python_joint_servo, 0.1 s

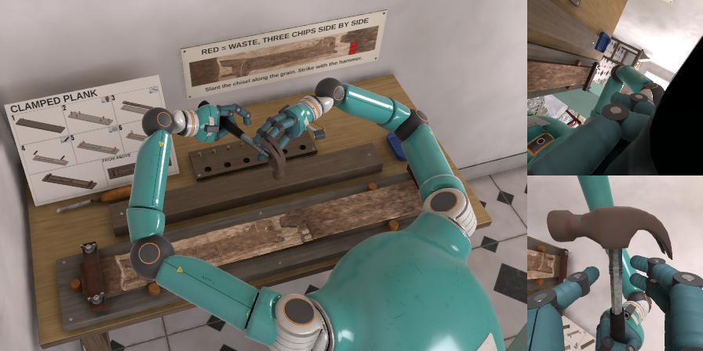R joints 98 56 -29 109 131 -47 -33, 440 52 345, -15 99 -8, -6 7 100, 35, tips 0 -27 145, 12 25 147, -12 25 147. L joints 119 61 -56 74 -32 74 -35, 553 14 311, -19 -90 -39, 27 -43 86, 0, tips 0 4 139, 12 33 61, -12 31 55. Torso joints 336. Base. Camera -308 624 1376, 51 -39 -77, -61 -80 0
right.servo_j([1.707, 0.983, -0.508, 1.905, 2.279, -0.812, -0.571])
right.gripper.move(0.035)
right.move_thumb(0.000, -0.027, 0.145)
right.move_index(0.012, 0.025, 0.147)
right.move_middle(-0.012, 0.025, 0.147)
left.servo_j([2.084, 1.060, -0.983, 1.300, -0.554, 1.286, -0.613])
left.gripper.move(0.000)
left.move_thumb(0.000, 0.004, 0.139)
left.move_index(0.012, 0.033, 0.061)
left.move_middle(-0.012, 0.031, 0.055)
torso.move(0.336)
base.move(0.000, 0.000, 0.000)

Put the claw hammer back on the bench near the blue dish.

right.servo_j([1.710, 0.988, -0.510, 1.903, 2.283, -0.819, -0.561])
right.gripper.move(0.031)
right.move_thumb(0.000, -0.025, 0.145)
right.move_index(0.012, 0.023, 0.146)
right.move_middle(-0.012, 0.022, 0.146)
left.servo_j([2.090, 1.057, -0.988, 1.291, -0.549, 1.299, -0.596])
left.move_thumb(0.000, -0.001, 0.137)
left.move_index(0.012, 0.008, 0.024)
left.move_middle(-0.011, -0.011, 0.020)
